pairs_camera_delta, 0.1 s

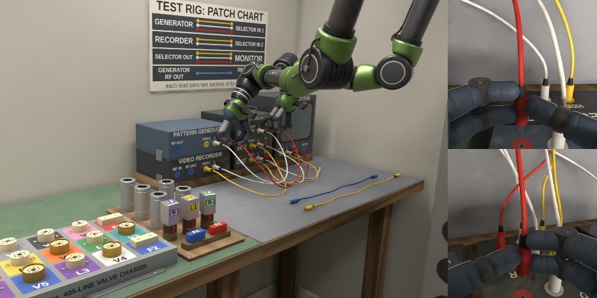R 186 -52 1484, -29 96 -1, -61 -20 -77, 4, tips 0 -10 125, 12 11 129, -12 11 130. L 32 -9 1355, -6 97 23, -80 9 -59, 4, tips 0 10 127, 12 -11 130, -12 -11 130. Base. Camera 413, 3 -98 -21

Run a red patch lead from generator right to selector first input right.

R: position x=-8 y=+0 z=+8 rotation rx=+1.2 ry=-0.1 rz=+0.6 grip=-4 thumb thumb_x=+0 thumb_y=+7 thumb_z=-4 index index_x=+0 index_y=-7 index_z=-4 middle middle_x=+0 middle_y=-9 middle_z=-5 | L: position x=-7 y=-1 z=+8 rotation rx=-1.3 ry=-0.4 rz=-0.8 grip=-4 thumb thumb_x=+0 thumb_y=-9 thumb_z=-5 index index_x=+0 index_y=+8 index_z=-5 middle middle_x=+0 middle_y=+10 middle_z=-5 | base forward=+0 left=+0 turn_left=+0.0
